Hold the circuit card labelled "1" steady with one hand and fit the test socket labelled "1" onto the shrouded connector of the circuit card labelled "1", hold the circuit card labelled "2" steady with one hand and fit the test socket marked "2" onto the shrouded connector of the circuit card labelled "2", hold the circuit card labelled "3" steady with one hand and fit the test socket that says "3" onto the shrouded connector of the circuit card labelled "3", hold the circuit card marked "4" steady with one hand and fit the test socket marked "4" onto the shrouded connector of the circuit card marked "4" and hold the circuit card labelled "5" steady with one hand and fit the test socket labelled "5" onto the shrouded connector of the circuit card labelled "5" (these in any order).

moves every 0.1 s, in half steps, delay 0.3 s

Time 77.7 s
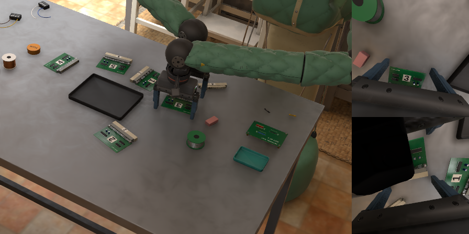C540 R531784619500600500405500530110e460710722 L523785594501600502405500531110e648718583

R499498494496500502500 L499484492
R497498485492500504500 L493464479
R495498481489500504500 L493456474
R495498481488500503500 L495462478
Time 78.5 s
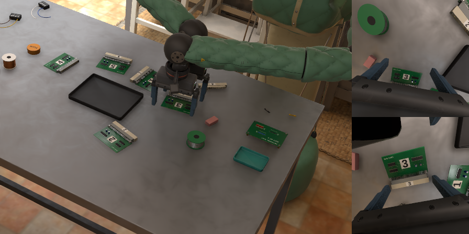C540 R529784615498600491405500530110e459710722 L521777589501600502405500531110e647714584

R502498501499500502470
hold
hold
hold
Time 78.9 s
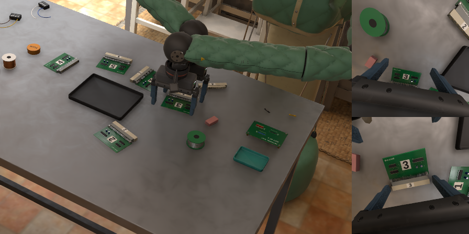C540 R529785615497599490405500530110e460710722 L520776588501600502405500531110e647714584

R503496500
hold
hold
R502484501 L502488494
R502464501500502500500 L498474483
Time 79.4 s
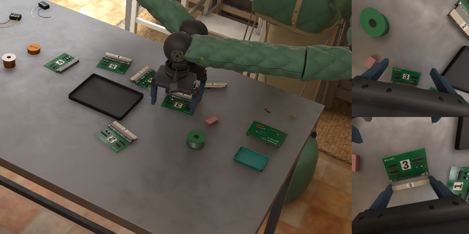C540 R529785615497599490405500530094e460710722 L520776588501600502405500531110e647714584

R501446496500512500500 L490470464
R500438490500528500500e509474482 L484476443
R497446482500548500500e513474474 L478484421e462498513
R493468474500566500500e516490467 L476490412e449498516
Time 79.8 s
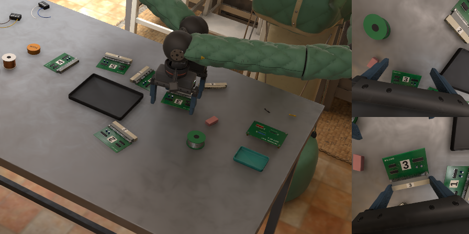C540 R529778614497599490406500534094e459707722 L519773584501600502405500531110e646713584

R491488470500574500500e519500464 L475494419
R491496470500578500500 L481498431
R491496470500578500500 L487496449
R492494471499576502500 L492494468
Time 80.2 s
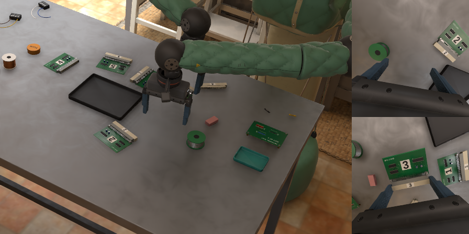C540 R527771609493600493431500573094e462702718 L513771566501600503405500531110e638711586

R492496471499576502500 L497496485
R491496470500580500500
R492506471500574500500 L502498497
R493520474499566502500
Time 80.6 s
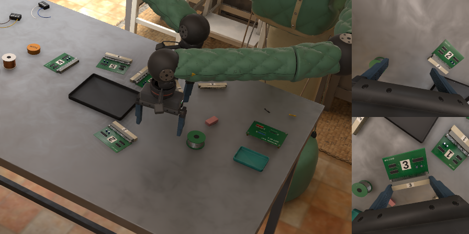C540 R524771602490600498484500599094e465703711 L510771558501600502405500531110e634712588

R495536481499550502500
R497546490499530502500e514530476
R501546496500516500500e512526479
R501532498e510524485 Le480514509
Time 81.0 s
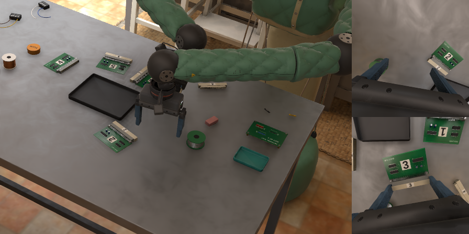C540 R522776596491600503533500594094e468706706 L510771557501600502405500531110e634712588

R502518501 L503498502
R503506502
R503502502
hold
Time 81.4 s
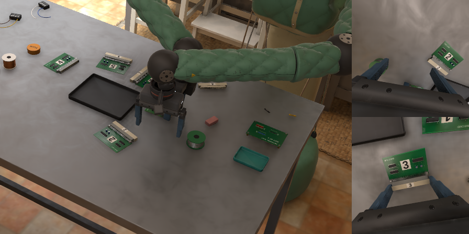C540 R522784595491600504539500592094e469709705 L510771557501600502405500531110e634712588

hold
R503498500500500500516
hold
hold
hold
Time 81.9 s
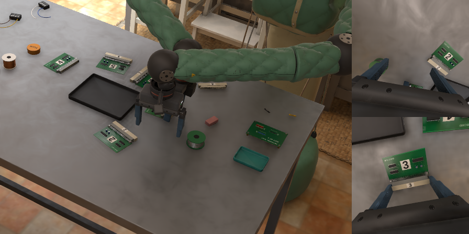C540 R522785595491600504539500592094e469710705 L510771557501600502405500531110e634712588

R503496502
R502484504 L513496500500494500500
R500464503500502500500 L530496498502482501500e508508496
R494446513500514500500 L549496496503466500500e526506490
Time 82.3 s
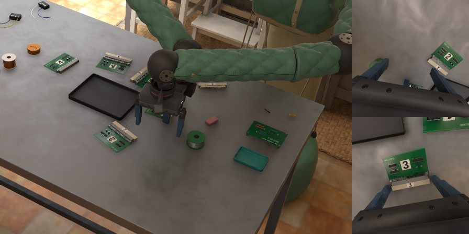C540 R522785595491600504539500592110e469710705 L510771557501600502405500531110e634712588

R485436529500530500500 L568496495506452499500e548510485
R466446549500548500500 L583498495507440501500e567520480
R450468565500566500500 L596496492507430501500e582518478
R443488572498574499500 L601496496509428502500e593516480
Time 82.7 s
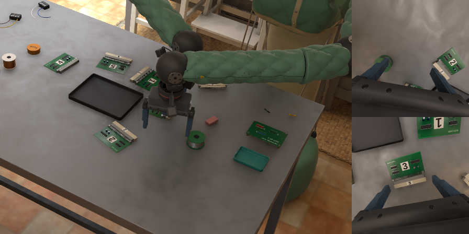C540 R520775599492600505549500587110e467705708 L520771556500600504400500507110e644711584

R434494576498580499500 L605496500509424502500
R435498571500578500500e468512572 L603498506507426503500
R431496567500578500500e472506570 L603496508506426505500
R430498565498578499500e476506568 L600498516506426505500
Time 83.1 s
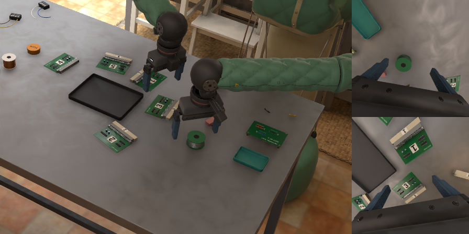C540 R508771614496600507587500548110e458705726 L541771555495600508411500454110e668713579

R424500562498580499500 L601500524506424505500
R425496555500578500500 L592496538505426507500
R419498553499578502500 L587496552504426508500e601510514
R418498547499578502500 L567498569504428508500e578502514
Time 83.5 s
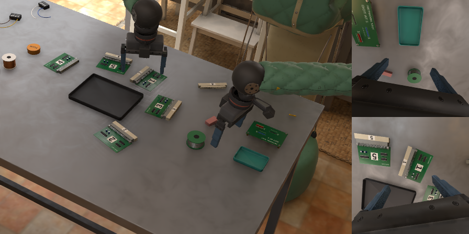C540 R492771628501600507599500490110e452705745 L563771559486599507451499413110e696715578

R413498545499580502500 L548498587502424507500
R412498540499578502500 L523498596499426507500
R410498536499576502500 L501500598499428507500
R412498530499574502500e498498529 L482500596499430507500
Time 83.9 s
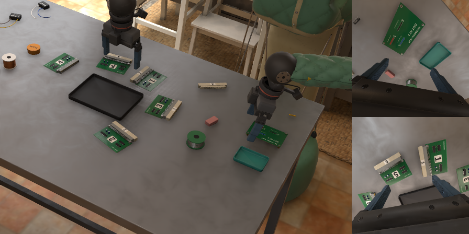C540 R474771639504600504576500435110e448706761 L578771573479598498506499400110e716715582

R413498525500574503500 L470498592498430506500
R414496521500574503500 L464496589498428506500e417508485
R408496519500576503500 L459498590495426506500e394508485
R411498516500576503500 L454498589493426505500e375510487
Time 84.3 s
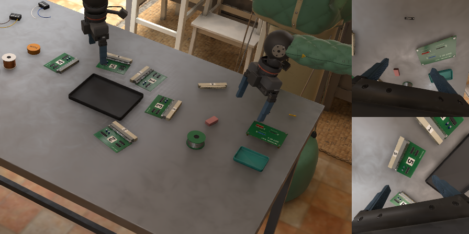C540 R451771646504600501520500402110e448706772 L575771596479596482563499422110e712717581

R417502511500570503500 L451500587495426503500e360516493
R424502506500564503500 L448496584495426503500e355514499
R443516503500550503500 L452498577493434502500e360516508
R463524501500534503500 L458504566493442502500e372486513
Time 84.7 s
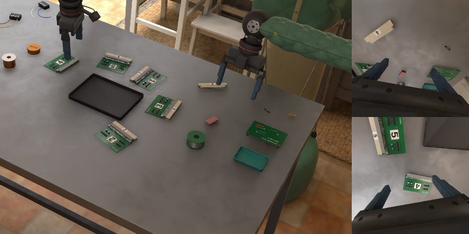C540 R433772649503600499470500405110e447706775 L565771614488595470593499462110e686718578

R482524501499518502500 L463516555496450502500e392456513
R494516501499506502500 L476520537497464500500e420458513
R500506500 L488520521497480500500e455486508
L498518509500492500500
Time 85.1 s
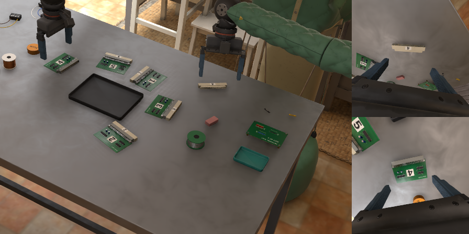C540 R423778649503600498444500417110e447708774 L554774629504593463599500510110e659714580

R506494499500500500500 L502506501
L502502501
R502496501
hold
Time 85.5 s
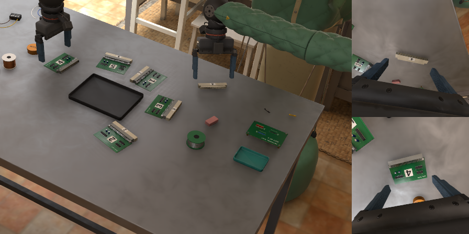C540 R423779649502600498444500417110e447708774 L553777631507593463599500516110e654712582

hold
hold
hold
hold
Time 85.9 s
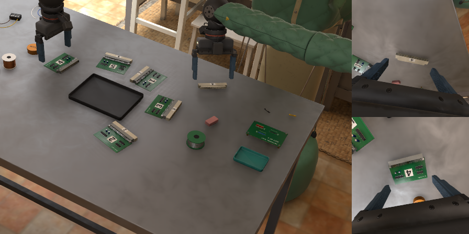C540 R423779649502600498444500417110e447708774 L553777631506593463599500516110e653712582

hold
L504498501
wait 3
R503508500 L503508502
R503520500 L505520507500498500500
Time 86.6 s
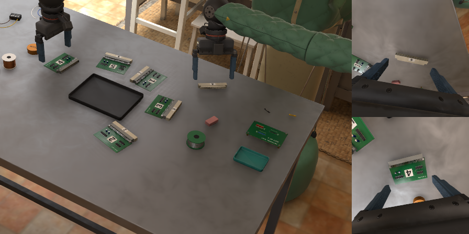C540 R423779649502600498444500417110e447708774 L553777631506593463599500516110e654712582

R503526500 L503526505
R503522500 L503526502
R504514501 L504516501
R504506501 L504508501
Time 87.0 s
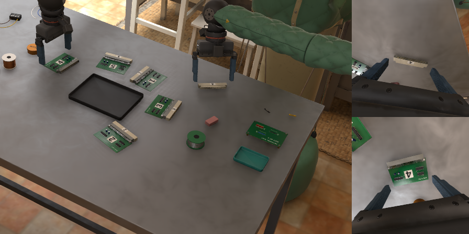C540 R423783649502600499444500417110e447710774 L553781632507593463599499517110e653715582

hold
hold
hold
R503498500500500500470 L502498501499500502470
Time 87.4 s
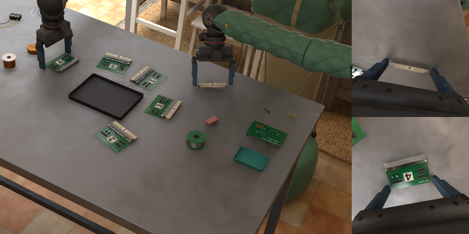C540 R423786649502600498444500417110e447710774 L554784632507593463599500517110e653717582

hold
L502498501500500500500
hold
R503498502
hold
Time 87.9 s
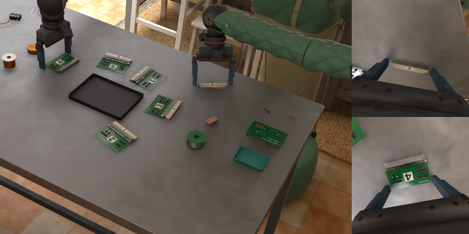C540 R423786649502600498444500417100e447711773 L553784632506593463599500517094e653717582

R503488502 L502486501
R503474502 L499468502500502500500
R507454511 L485450506500512500500e486470502
R513440528 L462438513500528500500
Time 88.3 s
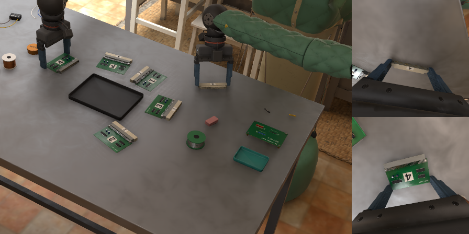C540 R423785649502600498444500417099e447710774 L553784632507593463599500517094e653717582

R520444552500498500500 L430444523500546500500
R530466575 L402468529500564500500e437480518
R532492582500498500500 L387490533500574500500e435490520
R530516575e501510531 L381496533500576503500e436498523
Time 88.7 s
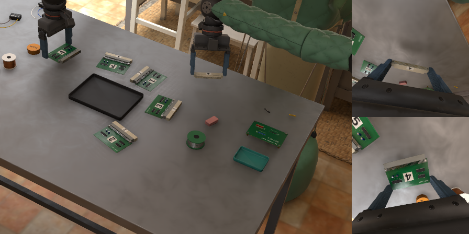C540 R425775655502600498445500417099e447707782 L544772635499593463600499496094e647709583

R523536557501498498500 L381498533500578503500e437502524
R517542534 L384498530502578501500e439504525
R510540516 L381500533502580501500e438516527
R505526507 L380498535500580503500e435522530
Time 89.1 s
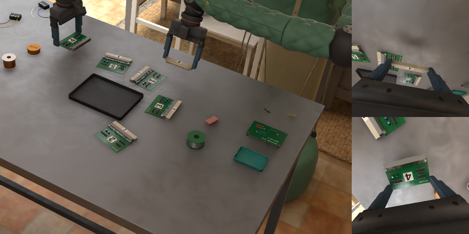C540 R432780672502600498446500416099e448708796 L515771643477593471577499436094e633706588

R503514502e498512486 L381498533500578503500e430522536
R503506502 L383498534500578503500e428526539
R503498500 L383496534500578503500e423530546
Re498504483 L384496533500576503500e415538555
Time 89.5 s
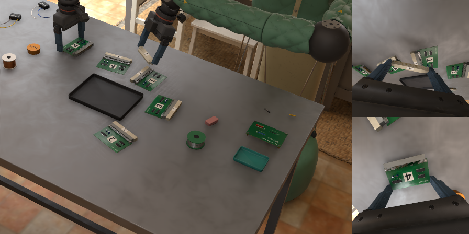C540 R432785673502600498446500416099e449710798 L492772649466593487535500406094e620707595

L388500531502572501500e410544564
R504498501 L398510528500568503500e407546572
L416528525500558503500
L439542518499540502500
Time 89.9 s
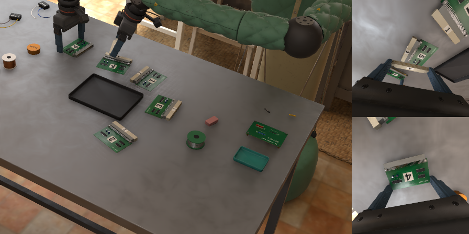C540 R432786673502600498446500416099e449710798 L463772658465593511472501404094e603712605

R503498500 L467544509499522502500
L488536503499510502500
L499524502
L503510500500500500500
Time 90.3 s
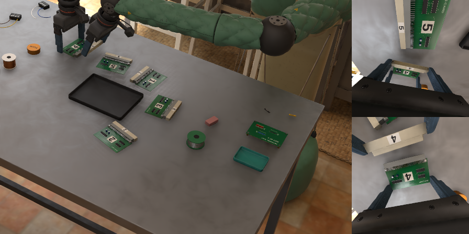C540 R432786673502600498446500416099e449711798 L451781661469593520447500415094e591722616

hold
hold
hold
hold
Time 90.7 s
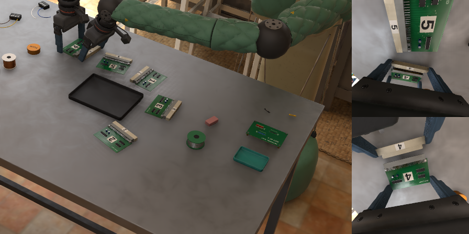C540 R432786673502600498446500416099e449711798 L451784661469593520446500416094e591724617

L503496500
hold
L503496500
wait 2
L500496503505500509500
L498498506510500516500e507532498
L496500505512500517500
L497498507512502517500
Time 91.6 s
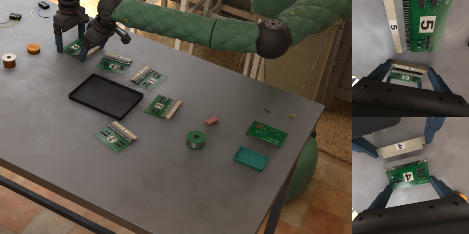C540 R432786673502600498446500416099e449711798 L450784661468593520446500416094e592725616

L499500504507500513500
L500498503
L498498506500500500500
L495498506
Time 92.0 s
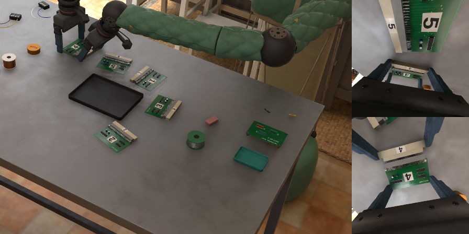C540 R432786673502600498446500416099e449711798 L449784662456585528446500416094e596731614

R504498501 L496498505
R507498498 L496498505500500503500
R511498496 L493498505
L493498505
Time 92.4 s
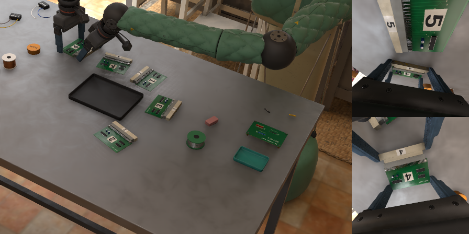C540 R432786673502600498446500416099e449711798 L448784663457586528446501416094e595731615

R508498496 L496498505
R506498499 L500498503
hold
R504498501 L502498501500500500500
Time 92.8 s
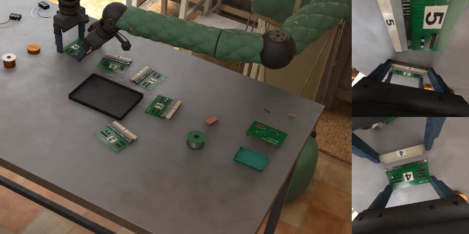C540 R432786673502600499445500416099e449711798 L448784663457586528446500416094e595731615

hold
hold
R504498501500500500511 L502498501500500500516
hold
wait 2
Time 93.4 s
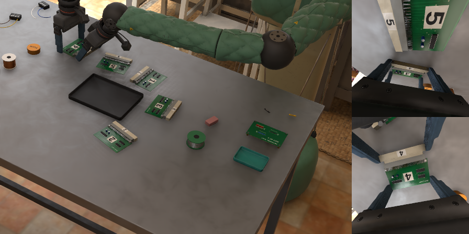C540 R432786673502600499446500416099e449711798 L448784663456585528446500416094e595732615

R500498500 L504498498497500495500
R492496507500498500500 L513498493478500467500e438450548
R482494513 L521498486461500440500e403414586
R479494517 L522494489462500439500e400428602
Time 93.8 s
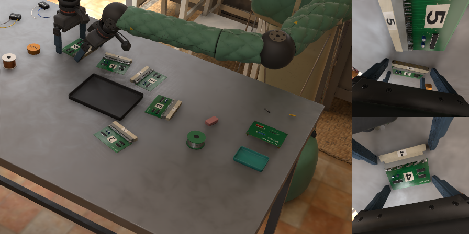C540 R432786673502600499446500416110e449711798 L448784663458586527446500416110e594731615

R488494508 L522490492469500452500e418456593
R495492503502500501500 L515490494483500473500
hold
R503494500 L507496498
